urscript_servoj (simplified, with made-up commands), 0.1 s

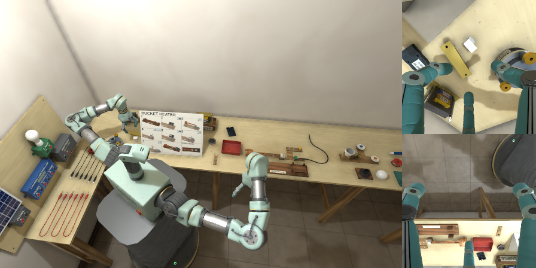R joints 154 76 -124 112 -123 145 69, 330 -437 256, 0 0 -100, 0 100 0, 142, tips 0 -82 147, 71 41 147, -71 41 147. L joints 35 95 -23 121 -121 121 -167, 308 474 128, 0 0 -100, -91 -42 0, 66, tips 0 47 146, 33 -19 146, -33 -19 146. Torso joints 263. Base. Camera -201 -574 1300, 50 40 -77, 61 -79 -2
right: servoj([2.6853, 1.3269, -2.1634, 1.9524, -2.1534, 2.5226, 1.1970])
right: rq_move(0)
right: set_thumb([0.000, -0.082, 0.147])
right: set_index([0.071, 0.041, 0.147])
right: set_middle([-0.071, 0.041, 0.147])
left: servoj([0.6160, 1.6651, -0.4082, 2.1125, -2.1161, 2.1070, -2.9223])
left: rq_move(136)
left: set_thumb([0.000, 0.047, 0.146])
left: set_index([0.033, -0.019, 0.146])
left: set_middle([-0.033, -0.019, 0.146])
set_torso([0.263])
set_base([0.000, 0.000, 0.0000])

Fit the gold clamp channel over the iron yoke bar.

right: servoj([2.6844, 1.3266, -2.1631, 1.9520, -2.1527, 2.5213, 1.1977])
left: servoj([0.5909, 1.6276, -0.3691, 2.0801, -2.1706, 2.1594, -2.9677])
left: set_middle([-0.032, -0.019, 0.146])
set_base([0.000, 0.000, -0.0003])
